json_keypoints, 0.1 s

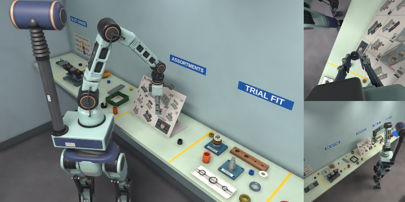R 221 -340 192, 0 -1 -100, 100 3 0, 31. Base. Camera -1102 -445 1089, 84 9 -53, 10 -99 0
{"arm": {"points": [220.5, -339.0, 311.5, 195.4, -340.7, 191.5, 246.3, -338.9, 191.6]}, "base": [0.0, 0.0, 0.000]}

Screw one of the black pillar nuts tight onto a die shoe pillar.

{"arm": {"points": [252.1, -290.7, 312.2, 243.3, -294.6, 192.2, 262.2, -287.9, 192.2]}}
